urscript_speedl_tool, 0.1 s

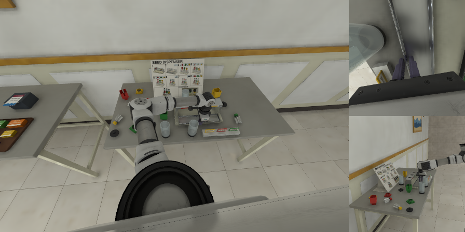R 183 674 471, 0 100 1, -8 -1 100, 13. Base. Head -8 52. Camera 707, 0 79 61, 100 0 0

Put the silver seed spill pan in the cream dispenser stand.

speedl(in_tool([-0.007, 0.061, -0.004, -0.61, 0.04, 0.00]), a=5)
rq_move(224)
set_base([0.000, 0.000, 0.00])
set_head([0.00, 0.00])
